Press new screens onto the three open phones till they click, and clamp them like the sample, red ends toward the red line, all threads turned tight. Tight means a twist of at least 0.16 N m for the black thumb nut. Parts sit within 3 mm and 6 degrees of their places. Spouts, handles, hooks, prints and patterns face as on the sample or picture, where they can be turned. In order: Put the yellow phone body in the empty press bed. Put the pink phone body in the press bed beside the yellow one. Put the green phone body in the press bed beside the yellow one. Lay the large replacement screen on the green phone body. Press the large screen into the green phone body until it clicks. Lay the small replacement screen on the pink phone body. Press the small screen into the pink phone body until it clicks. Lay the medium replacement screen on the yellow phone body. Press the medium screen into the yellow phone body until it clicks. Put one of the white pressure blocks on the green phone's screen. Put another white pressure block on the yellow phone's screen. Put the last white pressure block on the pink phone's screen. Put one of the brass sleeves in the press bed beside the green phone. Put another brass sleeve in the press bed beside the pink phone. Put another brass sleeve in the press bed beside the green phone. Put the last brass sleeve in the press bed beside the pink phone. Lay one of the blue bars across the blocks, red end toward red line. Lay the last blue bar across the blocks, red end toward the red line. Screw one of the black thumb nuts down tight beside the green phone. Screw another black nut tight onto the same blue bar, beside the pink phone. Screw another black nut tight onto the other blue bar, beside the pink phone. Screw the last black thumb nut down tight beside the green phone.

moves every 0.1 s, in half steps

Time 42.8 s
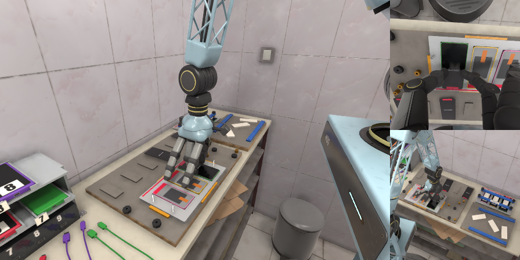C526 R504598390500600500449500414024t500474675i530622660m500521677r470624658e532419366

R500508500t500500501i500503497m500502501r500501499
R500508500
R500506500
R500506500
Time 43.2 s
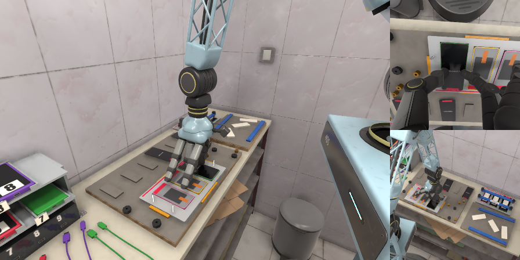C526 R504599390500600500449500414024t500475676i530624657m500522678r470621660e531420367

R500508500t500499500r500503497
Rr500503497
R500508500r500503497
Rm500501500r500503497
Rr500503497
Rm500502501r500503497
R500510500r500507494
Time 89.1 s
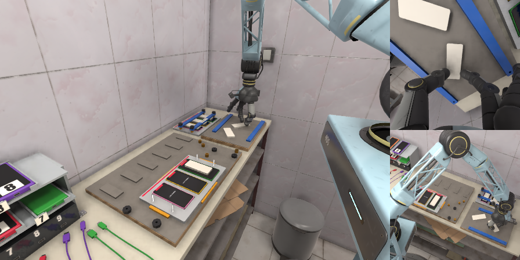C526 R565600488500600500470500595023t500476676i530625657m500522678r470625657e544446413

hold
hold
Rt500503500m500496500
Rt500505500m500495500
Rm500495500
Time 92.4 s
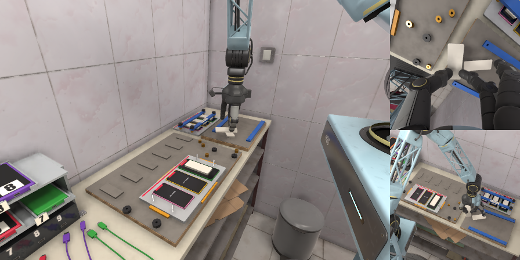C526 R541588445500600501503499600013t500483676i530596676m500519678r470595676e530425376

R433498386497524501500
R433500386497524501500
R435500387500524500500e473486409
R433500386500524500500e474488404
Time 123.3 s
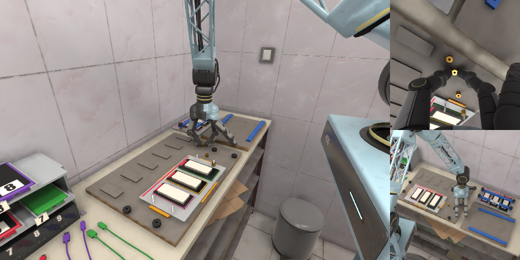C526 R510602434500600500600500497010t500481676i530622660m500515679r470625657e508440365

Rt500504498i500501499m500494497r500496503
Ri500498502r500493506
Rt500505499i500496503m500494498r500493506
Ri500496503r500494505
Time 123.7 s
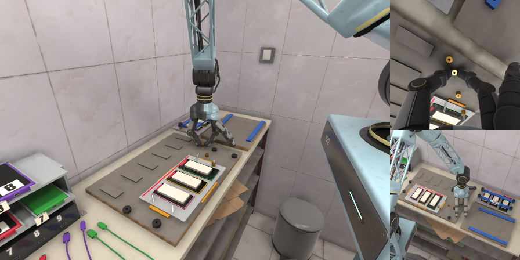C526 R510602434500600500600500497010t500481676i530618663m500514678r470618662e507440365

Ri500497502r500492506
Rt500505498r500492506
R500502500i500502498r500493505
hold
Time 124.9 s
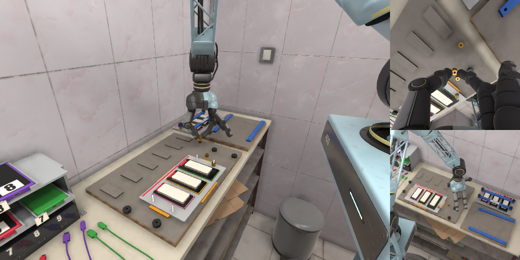C526 R507590427500600500597500523009t500482676i530610669m500514678r470609669e514430356

R454490405498412499500
R449498391498404499500
R447500387498400499500
R445500386499400502500
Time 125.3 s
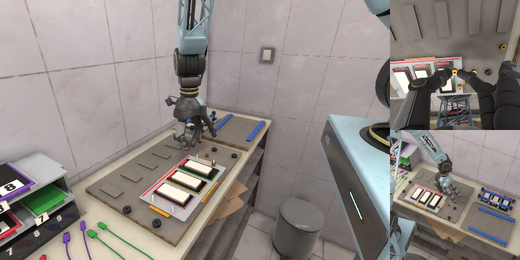C526 R496589403501600500554499584009t500482676i530610669m500514678r470609669e519422348

R445500386499400502500
R447498387497400501500
R447500387497400501500
R447500390497402501500
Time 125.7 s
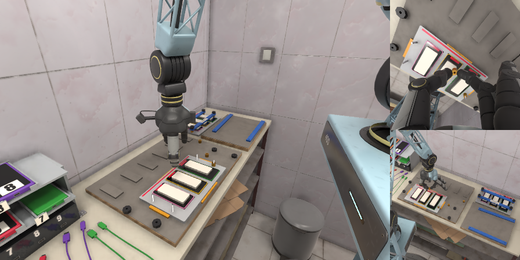C526 R485589380500600500485500599009t500482676i530610669m500514678r470609669e523418341

R451500398499408502500
R457500412499422502500
R465500427497436501500
R472502442498454499500
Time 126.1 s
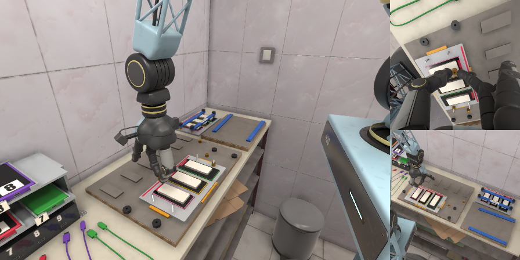C526 R476589362500600500436500577009t500482676i530610669m500514678r470609669e523417336

R479506454500472500500
R483514461500486500500
R484522467
R489518480
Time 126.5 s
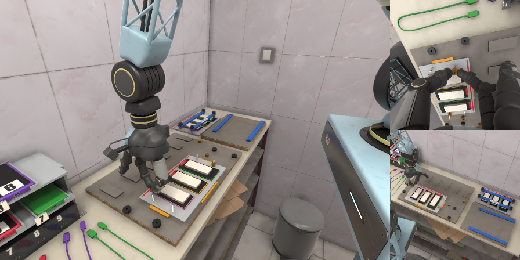C526 R472592355501600500429500571009t500482676i530610669m500514678r470609669e520419332

R496508492499502502500
hold
hold
hold
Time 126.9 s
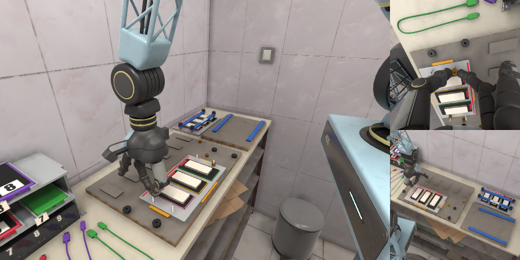C526 R472592354500600500430500571009t500482676i530610669m500514678r470609669e519420332

R503502502
R504504505
R502508504
R501510503
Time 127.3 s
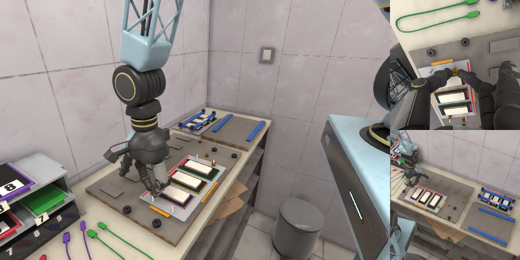C526 R472593355500600500430500571009t500482676i530610669m500514678r470609669e519420333

R500512500
R500512500
R500512500
R500510500
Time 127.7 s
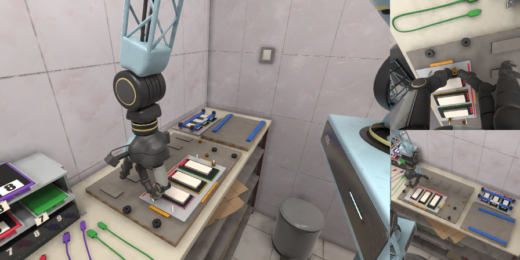C526 R472596355500600500430500571009t500482676i530610669m500514678r470609669e517422334

R500510500
R500510500t500504499i500505496m500493497r500499501
R500510500
R502510501
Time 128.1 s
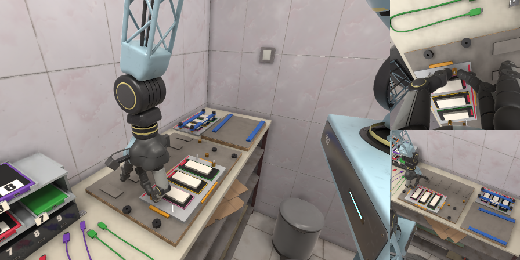C526 R472598355500600500430500571009t500482676i530609669m500514678r470609669e515423334

R502512501
R502512501t500503499i500505497m500495498r500500499
Rt500501500i500502499m500498500r500501500
Rt500499500i500500499m500501500r500501500
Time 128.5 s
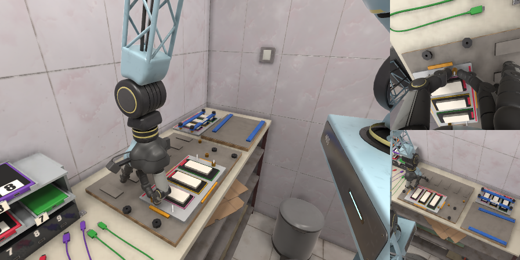C526 R472600355500600500430500571010t500481676i530612668m500514678r470609669e514425335

Ri500498501
Rt500499500i500498502m500501500
Rt500499500i500497502m500501500
Rt500496500m500503500
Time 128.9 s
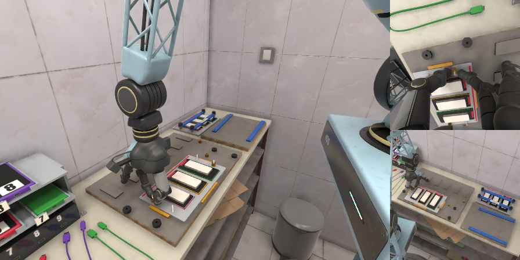C526 R473600355500600500430500571013t500480677i530608670m500516678r470609670e514425335

Rt500495500i500504497m500506500r500505496
Ri500512492r500509493
Rt500498499i500514489
Ri500512491r500509493
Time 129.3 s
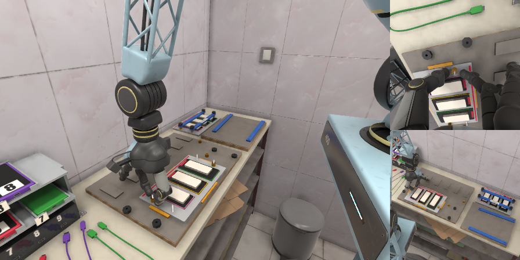C526 R473600355500600500430500571022t500476676i530618662m500521678r470613667e514425335

Ri500507494r500506495
Ri500504496r500505496
Ri500502498r500505496
hold
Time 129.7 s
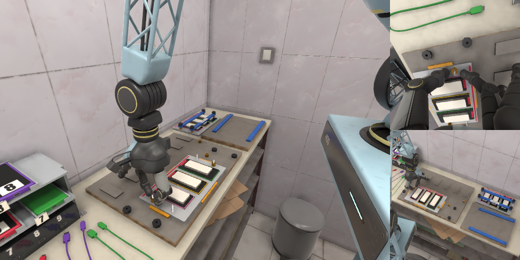C526 R473600355500600500430500571022t500476676i530624657m500522678r470617664e514425335

Rr500505496
Rr500505496
R500496500r500505495
R501476503
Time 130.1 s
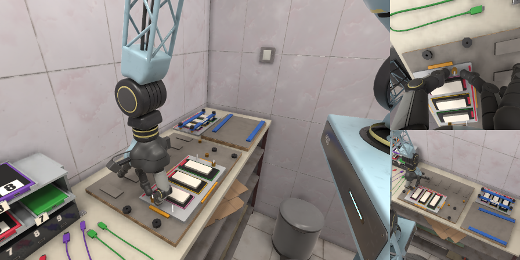C526 R473599355500600500430500571022t500476676i530625657m500522678r470621660e514425335

R505452513500498500500r500504496
R517446546500496500500e543466508
R532456581500494500500r500505496
R542476607498492499500r500505496
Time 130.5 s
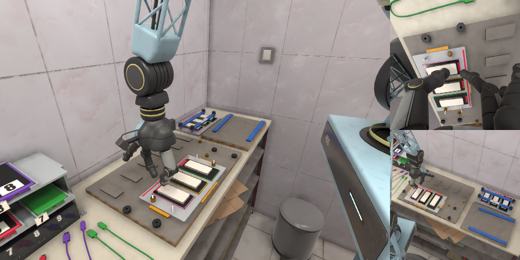C526 R477590366499600500428500569022t500476676i530625657m500522678r470622660e522418337

R547490618498490499500r500505496
R546500622501490498500r500502498
R548502621501490498500
R548500621500490500500
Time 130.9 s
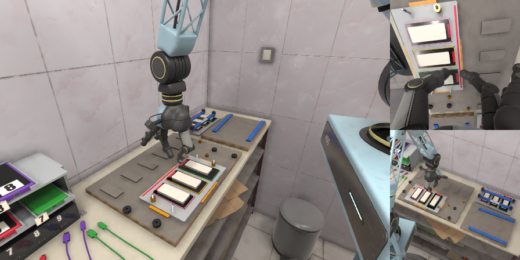C526 R487589391500600500423500563022t500476676i530625657m500522678r470625657e527418354

R546500622500490500500
R546500622500492500500
R548500621500492500500
R549500622502490501500
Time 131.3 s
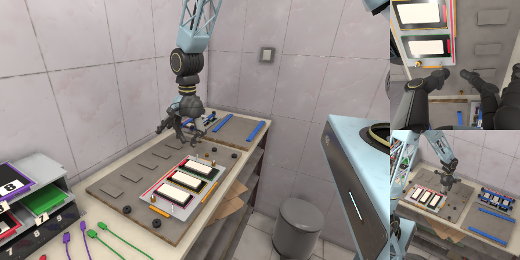C526 R497589417500600499419501558022t500476676i530625657m500522678r470625657e533420370

R548500621502490501500
R543506613501492498500
R540514603501492498500
R527526573
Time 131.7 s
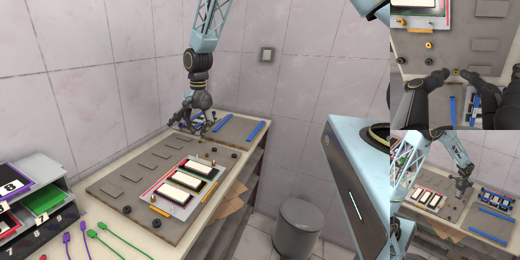C526 R504590437501600499415501553022t500476676i530625657m500522678r470625657e539425385

R518532541502498501500
R504524515
R501510503
hold
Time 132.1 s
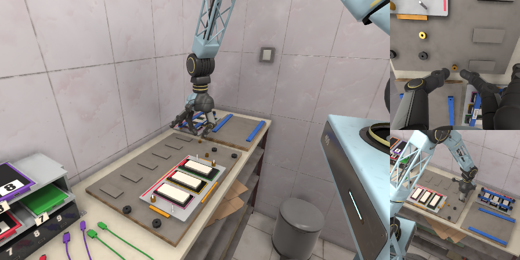C526 R507595442500600500415500552022t500476676i530625657m500522678r470625657e539428390

hold
R502516501
R503532502
R503540502
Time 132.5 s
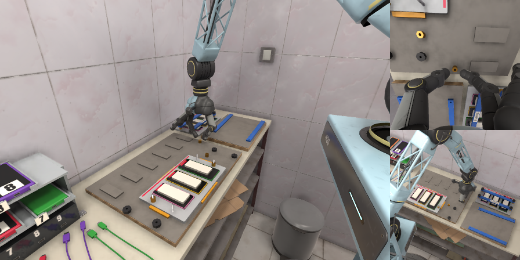C526 R507599443500600500415500552022t500476676i530625657m500522678r470625657e538430392

R502534501
R500520500
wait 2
R501500498t500501500m500499500
Rt500505500m500495500
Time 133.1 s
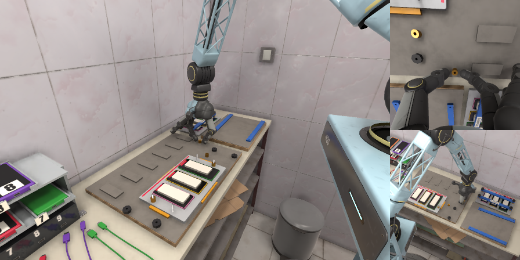C526 R507603443500600500415500552022t500476676i530625657m500521678r470625657e537433394

hold
R500500500m500495500
Rt500505500m500495500
Rt500505500m500495500
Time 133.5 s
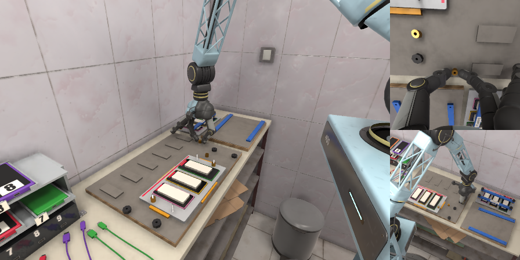C526 R507603443500600500415500552013t500480676i530625657m500517678r470625657e537433394

Rm500495500
R500500500t500501499i500499501m500496498r500499501
R500498500t500502498i500494505m500494497r500494505
R501484498i500493506r500493506
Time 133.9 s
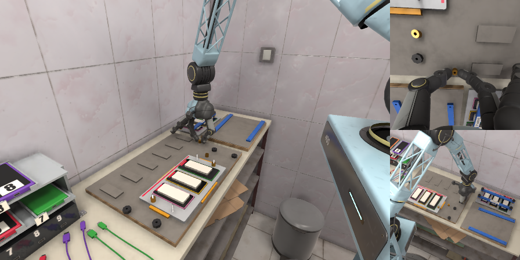C526 R507602443500600500415500552011t500481676i530623658m500515678r470624658e537433394

R499464497t500505498i500492506m500493498r500493506
R498442482t500505499i500492506m500495499r500492506
R495434465i500493505
R495448438i500495504
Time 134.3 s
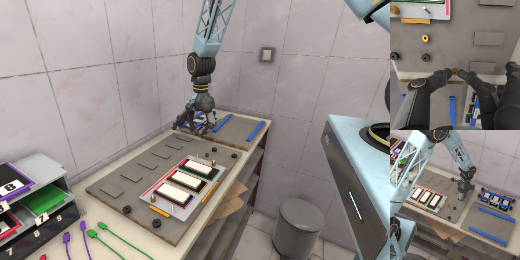C526 R507592439500600500415500553010t500482676i530614665m500515678r470614665e540425387

R492470417m500494498r500496503
R489488404
R488496402498498499500
R491502404
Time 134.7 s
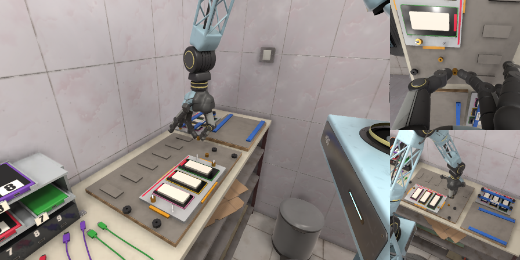C526 R505588424500600500415500552010t500482676i530611667m500515678r470611668e540419376

R493508412
R494516432
R495522455
R496518481
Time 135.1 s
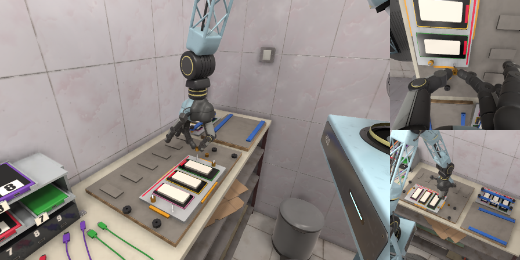C526 R503591407500600500414500552010t500482676i530611668m500515678r470611668e537418370

R499506494
hold
hold
hold
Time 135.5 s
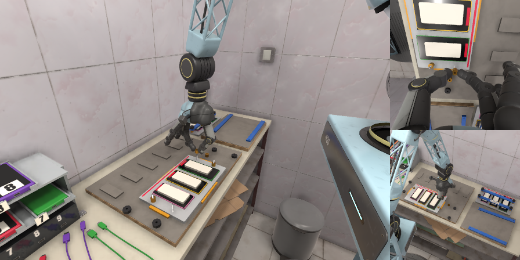C526 R503592406500600500414500552010t500482676i530611668m500515678r470611668e536418370

R502504501
R503506502
R503510502
R502510501
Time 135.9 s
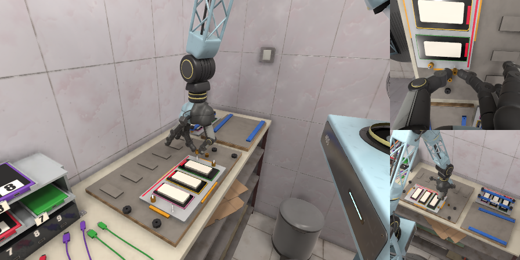C526 R504593406500600500414500552010t500482676i530611668m500515678r470611668e536419371

R500510500
R500510500
R500510500
R500512500
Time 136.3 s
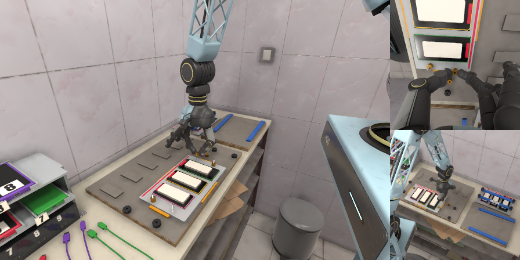C526 R504596406500600500414500552010t500482676i530611668m500515678r470611668e535420372

R500512500502500501500
R500510500
R501510498
R500510500
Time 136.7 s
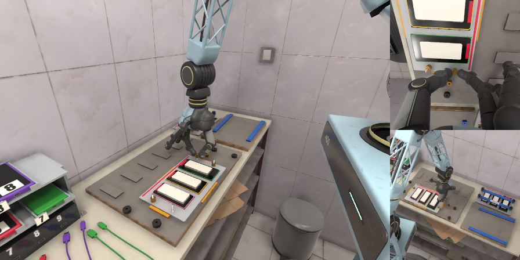C526 R504598406500600500414500552010t500482676i530611668m500515678r470611668e533422373

R500512500
R502510501t500503499m500495498
R500506500t500501500m500498500
R500502500t500499500m500501500
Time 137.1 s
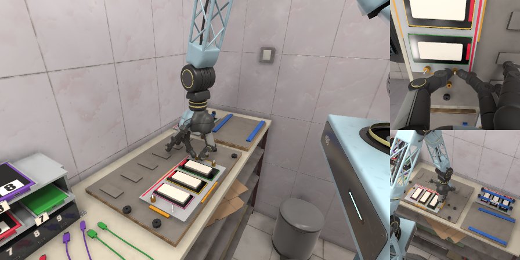C526 R504600406500600500414500552010t500482676i530611668m500515679r470611668e532423375

hold
Rt500499500m500501500
Rt500499500m500501500
Rt500497500m500503500
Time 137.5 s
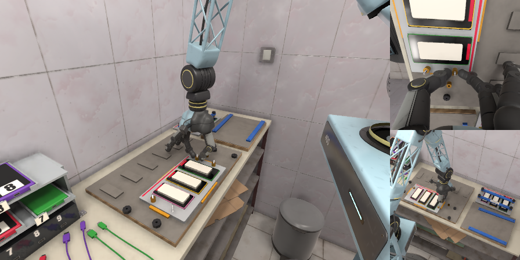C526 R504600406500600500414500552013t500481676i530611668m500517679r470611668e532423375

Rt500495500i500504497m500506500r500505497
Ri500509493m500505499r500509493
Ri500511492r500511492
Ri500509493r500509493
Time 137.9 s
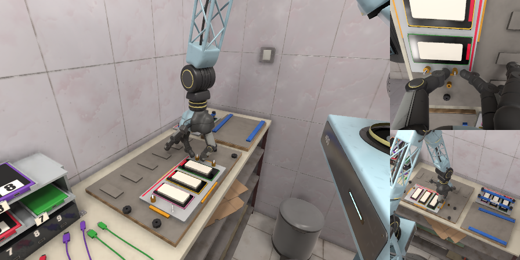C526 R504600406500600500414500552022t500476676i530618662m500522678r470618663e532423375

Ri500506495r500506495
Rr500503497
Rr500502498
Ri500501499r500503497
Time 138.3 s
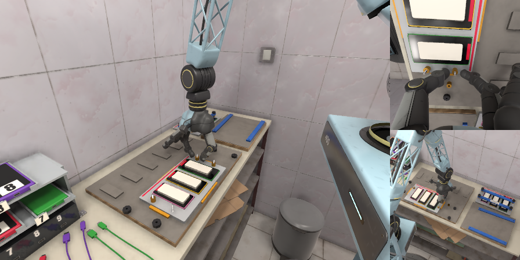C526 R504600406500600500414500552023t500476676i530624658m500522678r470621660e532423375

Rr500505496
hold
R500496500r500503497
R502474501
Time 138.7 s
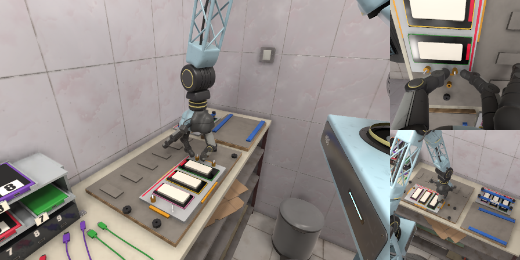C526 R504600406500600500414500552023t500476676i530624657m500522678r470625657e532423375

R505452503500498500500
R515446513500488500500
R527458524498476499500
R535480534498466499500e536488518
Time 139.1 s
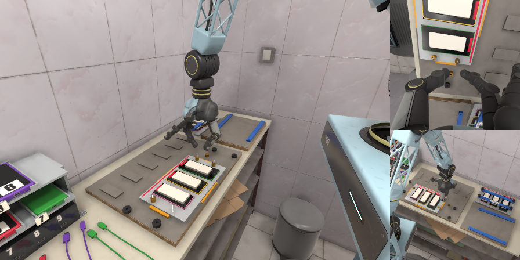C526 R507590410500600500409500542023t500476676i530624657m500522678r470625656e540417372

R537500538500466500500
R530524531500478500500
R522536520500490500500
R510528510
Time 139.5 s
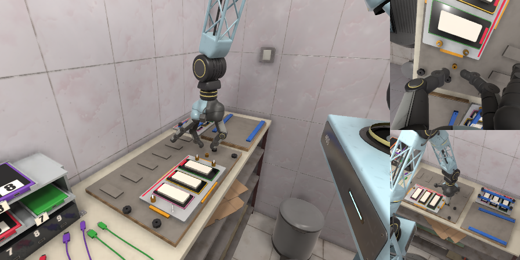C526 R513594415500600500404500529023t500476676i530624657m500522678r470625656e543419379

hold
R500500500
hold
R500502500
R498516499
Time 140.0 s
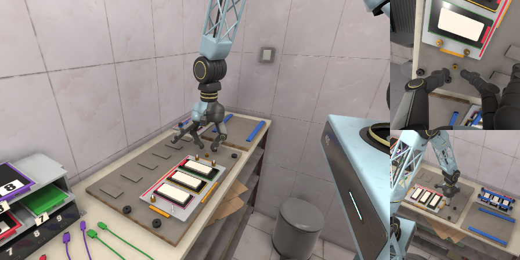C526 R513595415500600500404500528023t500476676i530624657m500522678r470625656e542420380

R498532499
R498540499
R500534500
R501518498
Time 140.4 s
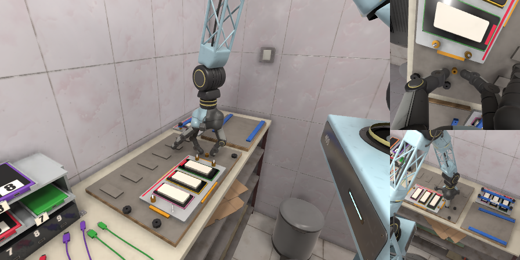C526 R513601415500600500404500528023t500476676i530624657m500522678r470625656e539424384

hold
R500502500
hold
Rt500502500m500499500
Rt500505500m500495500
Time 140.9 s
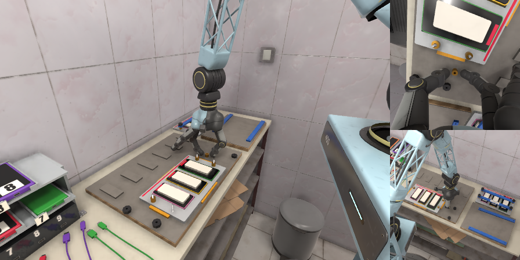C526 R513603415500600500404500528023t500476676i530624657m500522678r470625656e538425385

R500500500
Rt500505500m500495500
Rt500506500m500495500
Rt500506500m500495500
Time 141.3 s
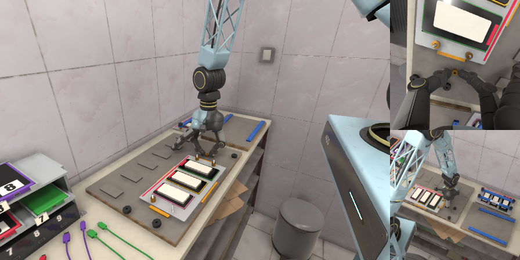C526 R513602415500600500404500528013t500480676i530624657m500517678r470625656e538425385

Rt500506500m500495500
Rt500503499m500497499r500499501
Rt500504498i500495505m500495498r500494505
Ri500493506m500495497r500493506
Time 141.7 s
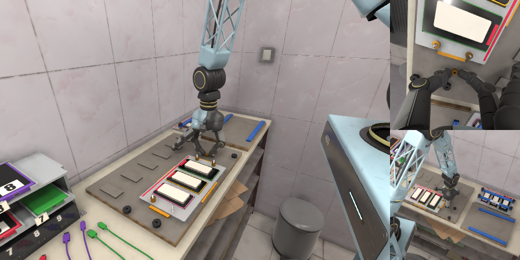C526 R513602415500600500404500528011t500481677i530623659m500515678r470622659e538425384

Rt500507498i500493506m500493498r500493506
Ri500494505r500492506
Ri500494504r500492506
hold
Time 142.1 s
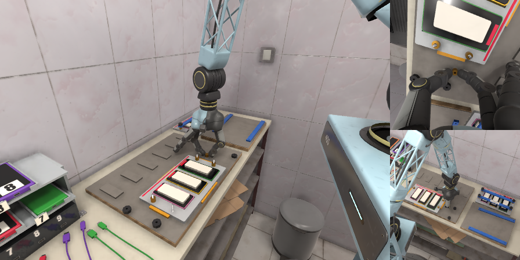C526 R513602415500600500404500528010t500482677i530614665m500515679r470613666e538425385

Rt500505498i500497502r500494504
R500498500i500495503
R500478500
R499458497500498500500
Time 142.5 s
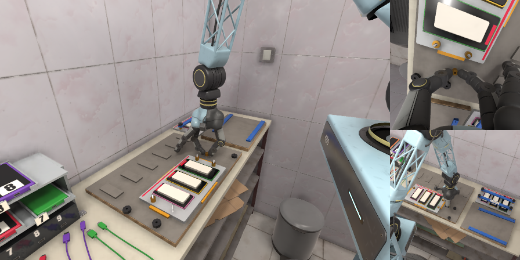C526 R513601415500600500404500528010t500483676i530610668m500516679r470609669e539424384

R498448492500488500500
R493454485500474500500
R488462472500452500500
R481468453498434499500
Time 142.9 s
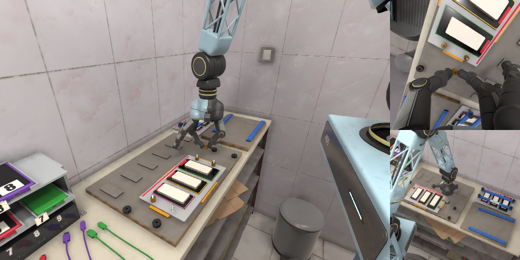C526 R512592412500600500401500510010t500483676i530609669m500516679r470609669e545417378

R475478431498416499500
R469488415500402500500
R466496408499394502500
R466500406497394501500
